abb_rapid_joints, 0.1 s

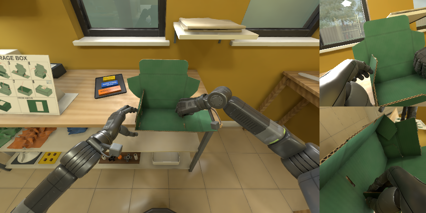R joints 66 40 -55 97 76 -60 -53, 572 -117 821, 46 -1 -89, 2 100 0, 0, tips 14 37 123, 22 50 125, 4 50 125, -12 48 121, -27 48 108. L joints 22 38 -27 140 7 -57 63, 467 105 887, 51 -50 -70, -83 -7 -55, 84, tips 15 2 124, 20 -97 125, 4 -96 125, -12 -97 122, -27 -95 107. Torso joints 190. Base. Head 0 35. Camera 154 1 1278, 72 0 -69, 0 -100 0
T_ROB_R: MoveAbsJ [66.5,40.5,-55.4,97.5,76.1,-60.3,-53.0], vmax, fine, tool0;
T_ROB_R: g_MoveTo 0.0;
T_ROB_R: Set_thumb [14.0,37.5,123.4];
T_ROB_R: Set_index [21.6,50.0,125.1];
T_ROB_R: Set_middle [4.1,49.5,124.8];
T_ROB_R: Set_ring [-12.3,47.7,120.8];
T_ROB_R: Set_little [-27.4,48.4,108.4];
T_ROB_L: MoveAbsJ [21.5,38.2,-27.4,139.9,6.9,-56.6,63.3], vmax, fine, tool0;
T_ROB_L: g_MoveTo 83.7;
T_ROB_L: Set_thumb [15.2,2.3,124.4];
T_ROB_L: Set_index [20.4,-97.0,124.6];
T_ROB_L: Set_middle [3.8,-95.6,125.4];
T_ROB_L: Set_ring [-12.4,-96.5,121.8];
T_ROB_L: Set_little [-27.0,-94.6,107.1];
Set_torso [190.3];
Set_base [0.0,0.0,0.0];
Set_head [0.1,35.1];

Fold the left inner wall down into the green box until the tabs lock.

T_ROB_R: MoveAbsJ [65.8,40.3,-55.9,96.7,76.3,-60.4,-53.5], vmax, fine, tool0;
T_ROB_R: Set_thumb [18.1,61.7,113.3];
T_ROB_R: Set_index [20.1,37.3,119.2];
T_ROB_R: Set_middle [4.2,44.7,121.9];
T_ROB_R: Set_ring [-11.7,45.4,119.7];
T_ROB_R: Set_little [-27.3,48.8,109.2];
T_ROB_L: MoveAbsJ [22.2,38.4,-27.8,139.7,7.7,-56.7,62.8], vmax, fine, tool0;
T_ROB_L: g_MoveTo 82.9;
T_ROB_L: Set_thumb [14.7,2.2,124.5];
T_ROB_L: Set_index [21.8,-96.6,124.6];
T_ROB_L: Set_middle [3.8,-95.7,125.8];
T_ROB_L: Set_ring [-12.4,-96.7,121.8];
T_ROB_L: Set_little [-28.2,-97.4,105.8];
Set_torso [189.5];
Set_base [0.1,0.0,0.0];
